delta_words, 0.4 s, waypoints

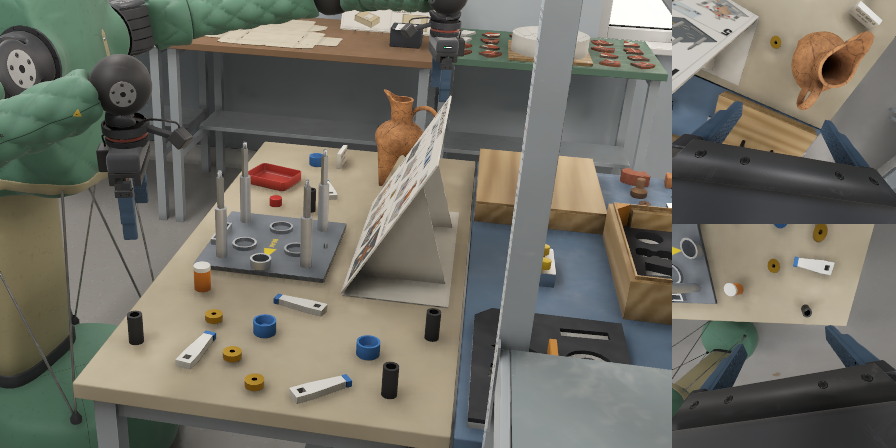R -293 547 1200, 3 100 7, 7 6 -100, 110. L 249 510 1837, 0 100 0, -4 0 100, 110. Camera 752, 1 42 91, 100 -3 0

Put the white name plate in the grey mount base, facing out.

R right 33 down 18 away 95 tipnear 4 ccw 20 tipleft 1 L left 4 up 1 away 2 ccw 2
